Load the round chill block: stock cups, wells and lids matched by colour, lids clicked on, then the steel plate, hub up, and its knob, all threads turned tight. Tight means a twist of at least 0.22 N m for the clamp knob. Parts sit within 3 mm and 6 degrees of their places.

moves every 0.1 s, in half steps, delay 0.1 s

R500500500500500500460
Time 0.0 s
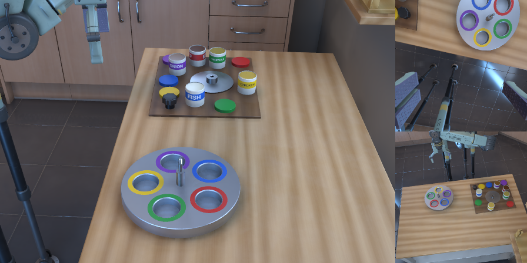C536 R458591440500600500517500401120e467560525

R508508512500500500460
R519518526500500500460
R535532548500500500460
R547544567500500500460
R553552579500500500463e482558576
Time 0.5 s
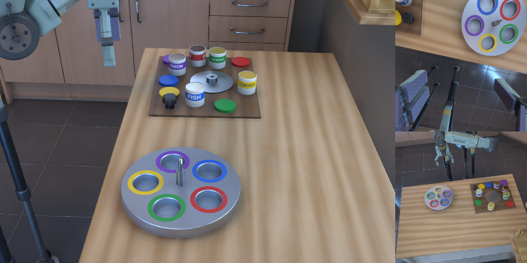C536 R466599452500600500517500401087e467568534

R556554583e460538584
R556554581e440514581
R556554581e440514573
R556554581e442514563
R556552581e445516556
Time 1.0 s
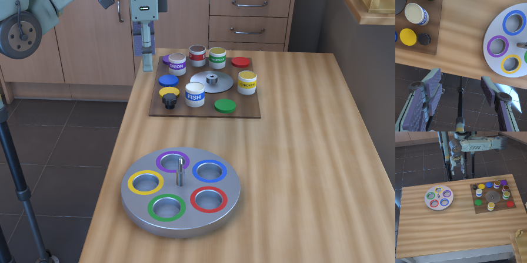C536 R480613472500600500517500401063e453576555

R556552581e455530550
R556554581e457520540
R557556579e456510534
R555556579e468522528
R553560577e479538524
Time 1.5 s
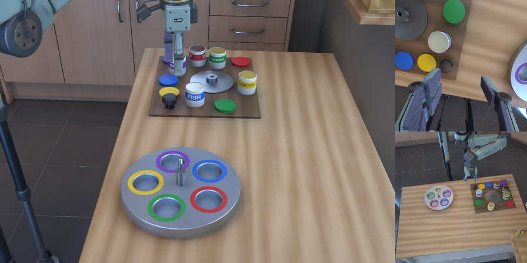C536 R494628494499600500517500401063e442582565

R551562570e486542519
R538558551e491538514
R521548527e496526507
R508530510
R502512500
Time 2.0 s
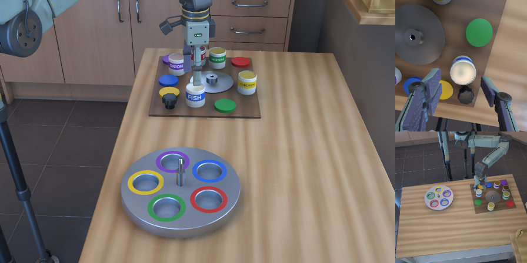C536 R503641505500600500517500401063e439591569

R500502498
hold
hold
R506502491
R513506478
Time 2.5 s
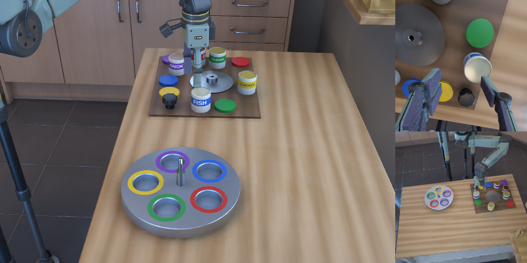C536 R503642504500600500517500401063e440591569

R517508469
R517510467
R513514476
R506524489
R500528498
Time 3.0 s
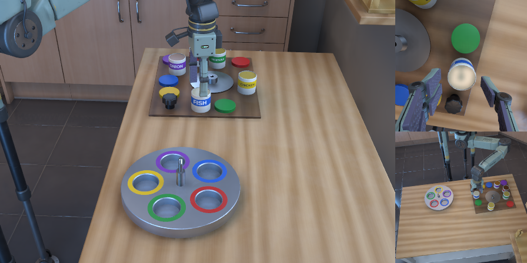C536 R507645498500600500517500401063e446592565

R500530500
R500524500
R500514500500500500482e498498502
R500508500500502500500e498496502
R500502500500504500500
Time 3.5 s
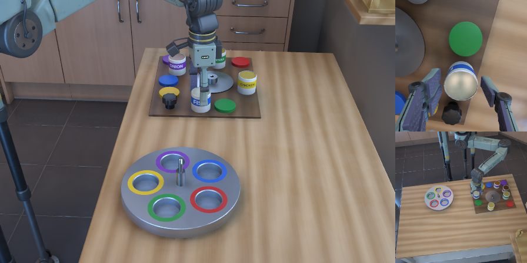C536 R507651498500600500517500401060e446594565

R500500500500504500500
hold
hold
hold
hold
R501482494
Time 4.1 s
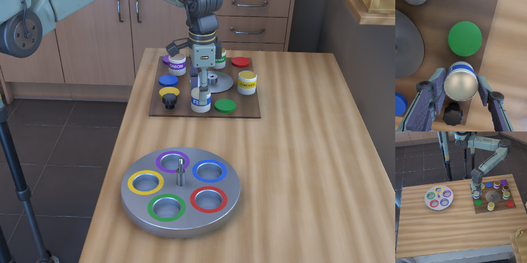C536 R507651498500600500515500401049e446595565

R501464484
R502460453
R504464421
R507474399e563474442
R506482395e562476438
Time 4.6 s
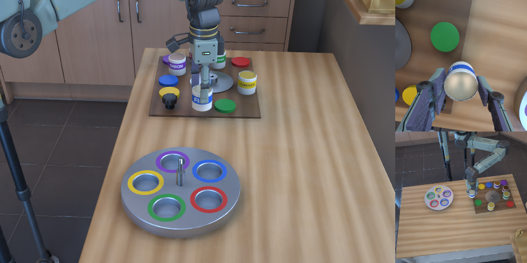C536 R508642483500600500515500401049e456589557

R506486395e561484433
R507486391e560486427
R506490393e555488426
R505490391e552488419
R505492391e549490414
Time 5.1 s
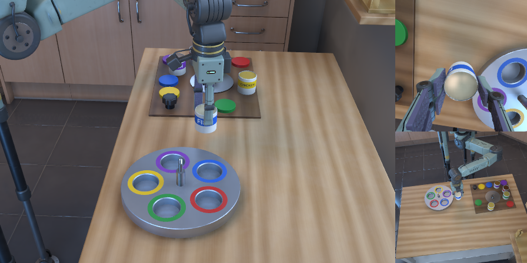C536 R509639455499600501515501401049e472585536

R506494393e543494413
R506502405e535500420
R505510417e530506427
R503520447e517508457
R501526476
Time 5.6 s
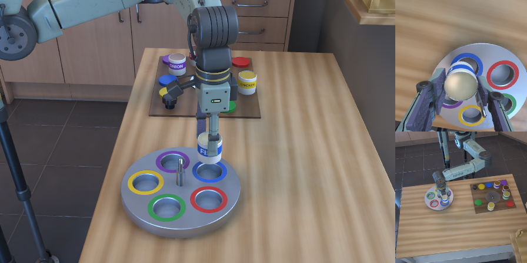C536 R510641431500600501515501401049e481585516

R501518494
hold
hold
hold
R500510500
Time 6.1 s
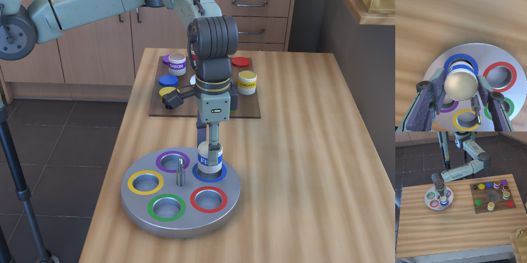C536 R511643431500600500515500401049e481586516

R500520502
R500524502
R500524502
R500522500
R500520500
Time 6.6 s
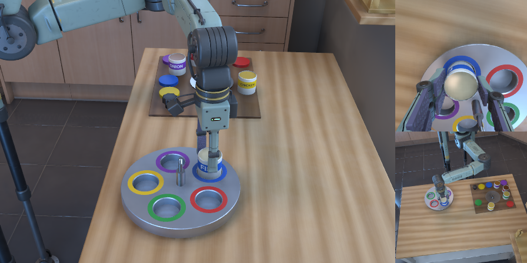C536 R511649431500600500515500401049e482590517

R500514500
R498508500500502500510
R500502500500500500509
R500500500500500500500
hold
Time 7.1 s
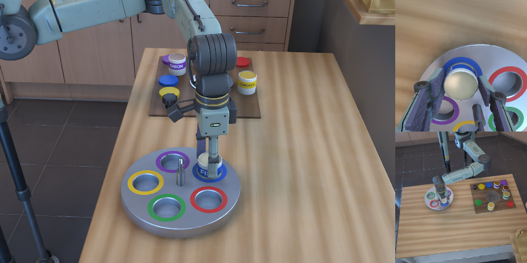C536 R511651431500600500514500401058e482591517

hold
hold
R500480500
R502458502500500500505e493472503
R506444520
R512444541
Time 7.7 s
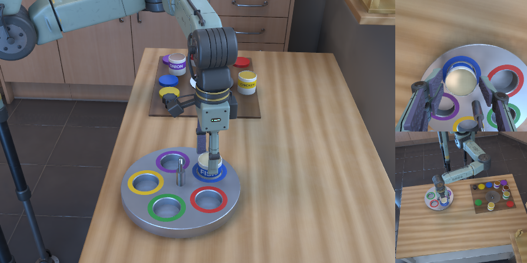C536 R511644432500600500514500401062e481587518

R522458568
R530474590
R530490600e469498569
R531496603e465498568
R532496601e464502564
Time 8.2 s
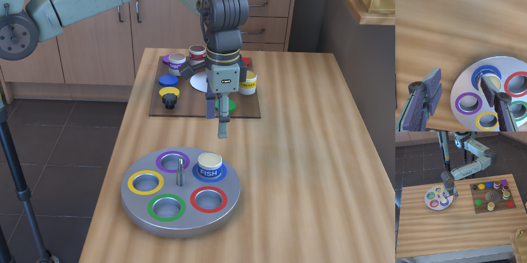C536 R517637453500600500514500401063e474585534

R531496603e465506558
R530496600e467504550
R532496601e468506546
R534496601e469506542
R532498601e470502537
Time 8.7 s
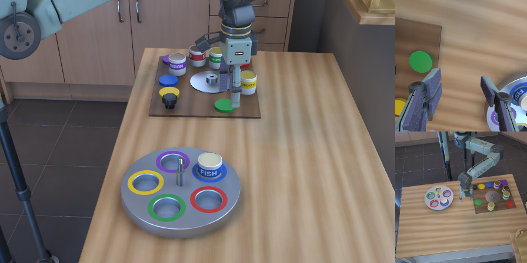C536 R526636480500600500514500401063e465587547

R532498601
R532498599
R533500603
R532504601e479506522
R528510590e484506517
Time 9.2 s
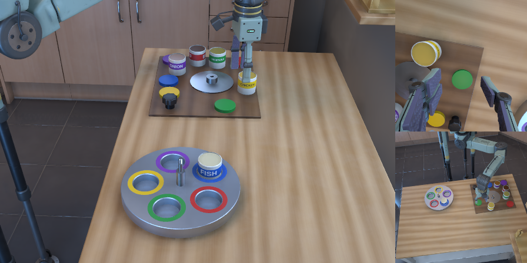C536 R534636507500600500514500401063e458589555

R523516574e489508512
R514526548e494514509
R508528522e497512505
R503518505
hold
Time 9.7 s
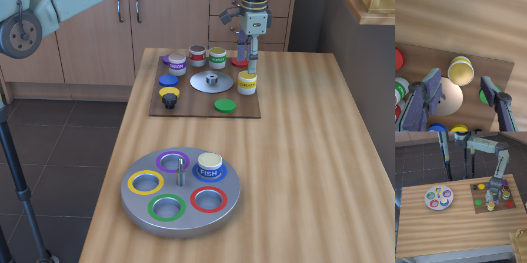C536 R539641521500600500514500401063e457591557

hold
hold
R498516498
R498532498
R500540500
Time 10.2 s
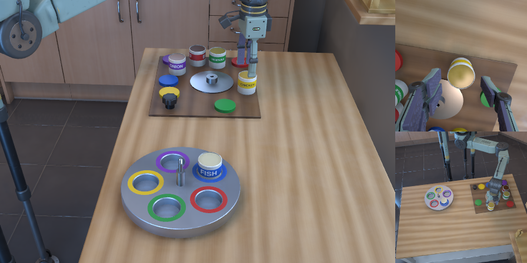C536 R539645521500600500514500401063e457593557

R500536500
R498528500
R500516500500500500482
R500506500500502500500
R500502500500504500500
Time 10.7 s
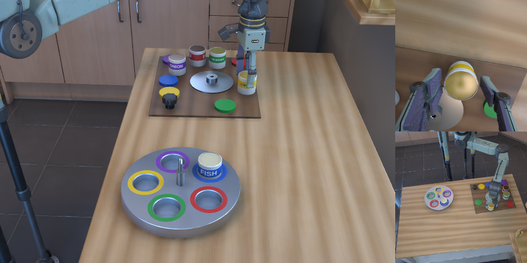C536 R539651521500600500513500401051e457597558

R500500500500504500500
hold
hold
R497484495
R491470484e496478499
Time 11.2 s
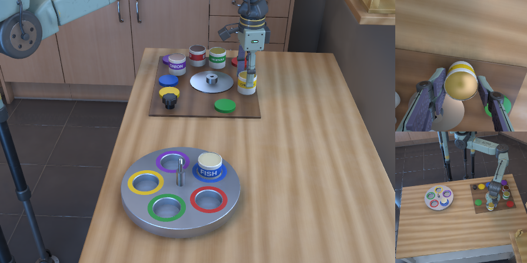C536 R538650520500600500512500401049e456597558

R474464458e494474501
R457470434e496482501
R448478417e498488500
R445484411e503488495
R442488406e508488490
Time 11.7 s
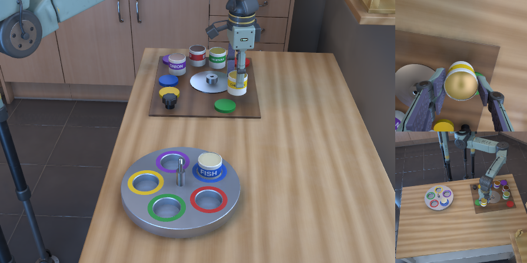C536 R527643503500600501512500401049e456591557

R442490406e514488484
R443492404e519488479
R443492404e521488476
R442490406e527488469
R441490404e527484467
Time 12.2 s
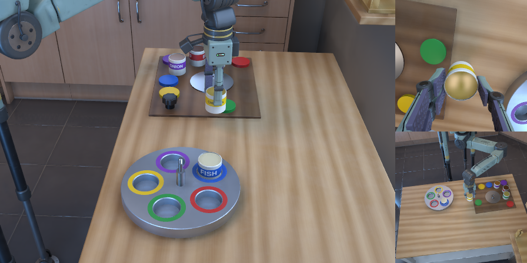C536 R512640477500600501512501401049e461588552

R444492408
R442494406
R442492406
R442492406e535480442
R444494406
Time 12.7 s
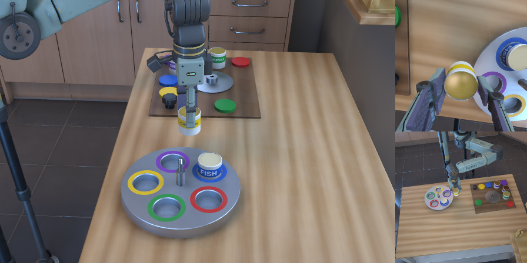C536 R496639452500600501512501401049e470583538

R444494406
R444496408
R442500408
R448506417e524486423
R456512427
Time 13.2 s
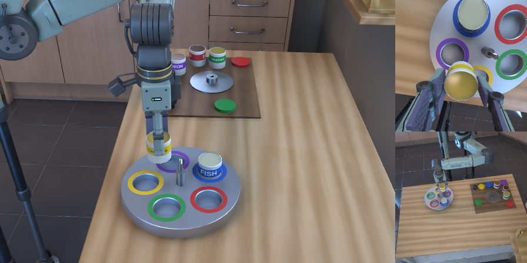C536 R481638428500600501512501401049e479580518

R471522453
R487528477
R497520495
hold
hold
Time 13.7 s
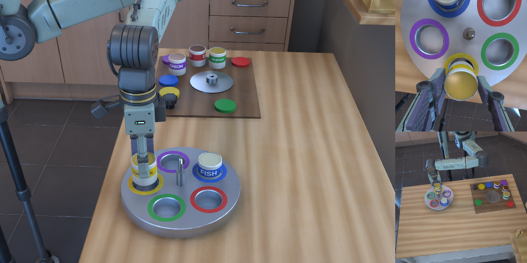C536 R477643421500600500512500401049e481581512

hold
R502508500
R502518500
R500522500
R498524502
R500522500
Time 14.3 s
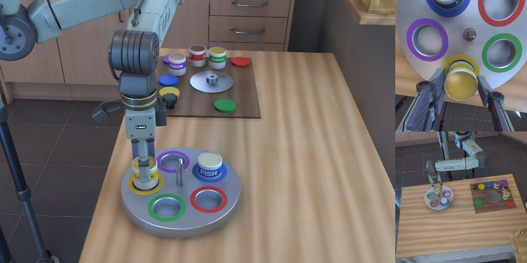C536 R477647422500600500512500401049e482584512

R500520500
R500512500
R500508500500500500510
R500502500500500500509
hold
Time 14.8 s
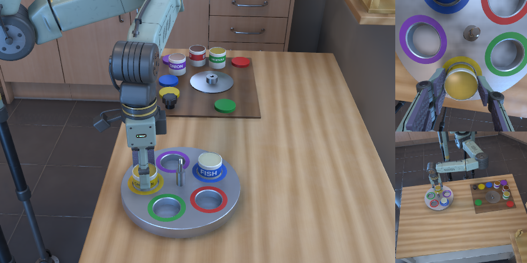C536 R477651422500600500512500401054e482585512

R500500500
hold
hold
R500476500e496482501
R502450502500500500505e491468504
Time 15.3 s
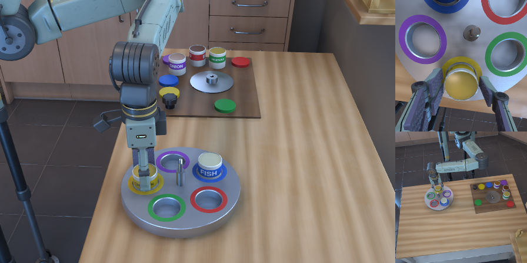C536 R477649422500600500512500401058e482584512

R503428517
R502426537
R507446571
R510476598
R511494611500500500500e453508607
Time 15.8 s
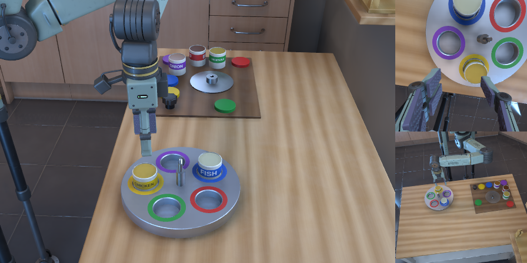C536 R479635435500600500512500401063e476579526

R511498615e445510607
R511498615e439518604
R511498613e435520595
R511498613e428520587
R511498613
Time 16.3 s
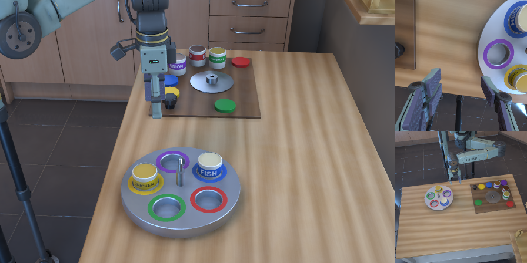C536 R482634466500600499512499401063e459584553

R512498617
R512498615
R511498613e410504559
R511498615e402480549
R511498613e410490540
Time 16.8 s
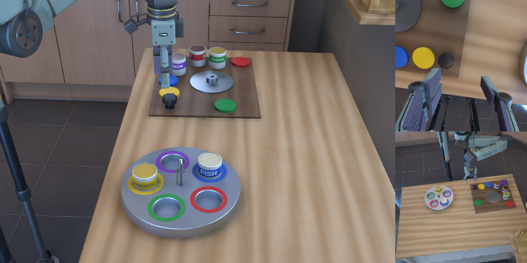C536 R484633496500600499512499401063e435587571

R512498615e413494533
R512498615e417488525
R512498615e426492519
R511504611e441512516
R511510611e450520514
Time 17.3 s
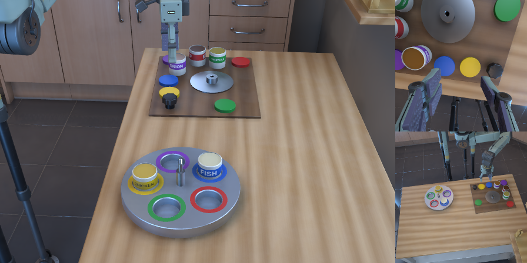C536 R488633527500600499512499401063e414588577

R512518607
R510526596
R508536561
R505538526
R501526506
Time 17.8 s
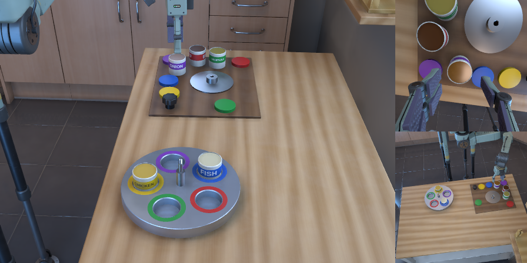C536 R490640547500600499512499401063e407595580

hold
hold
hold
hold
R502516498e500500500
R502532498
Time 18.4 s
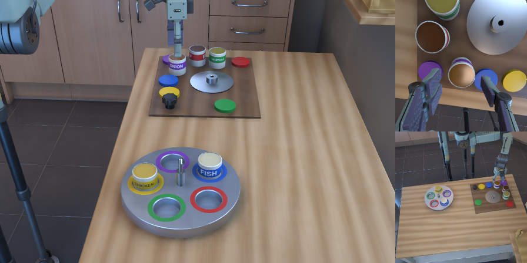C536 R490642547500600500512500401063e407595580

R500538498
R500536498
R500524500
R500516500500500500482
R500508500500502500500
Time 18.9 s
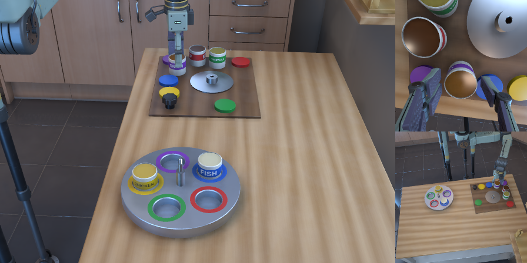C536 R490650547500600500512500401063e406599580

R500502500500506500500
hold
hold
hold
hold
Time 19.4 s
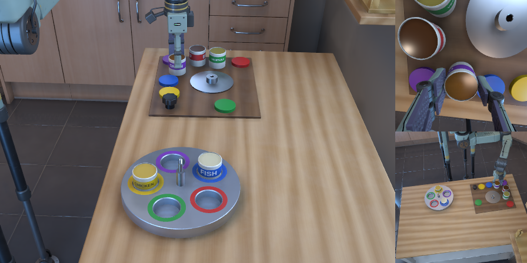C536 R490651547500600500509500400049e406600580

hold
R500478498
R499456494
R500436473e513462495
R501432449e524454491
R500448422e537464489
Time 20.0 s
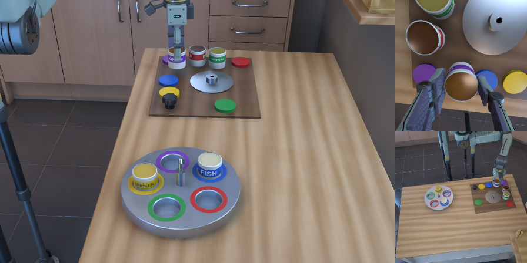C536 R490641543500600500509500400049e409593579

R500470402e548474488
R502490394e556480485
R502498394e563484481
R500500394e564480477
R500500392e569480472
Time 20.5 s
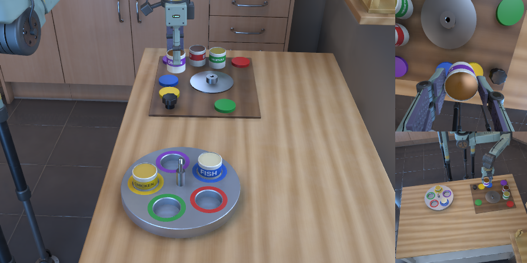C536 R490635517500600501509501400049e425586574

R501502390e575482467
R502502392e576482461
R502500394e577482453
R500500392e577478447
R500500392
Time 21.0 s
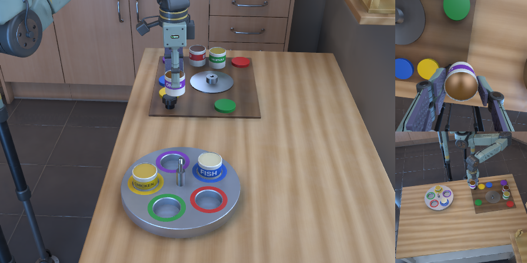C536 R490636484500600500509501400049e446581562

R502500394
R502500392
R500502392e568482422
R500502392
R502502394
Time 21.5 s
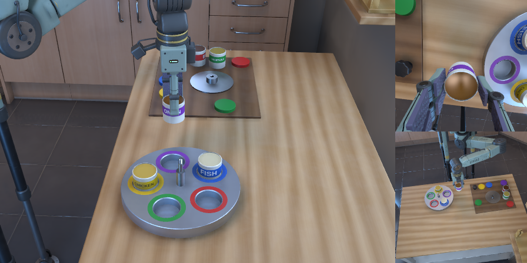C536 R491636459500600501509501400049e465576542

R502512404
R501522418e541502431
R501530449e526506456
R501532476e512508480
R499520496e504512499
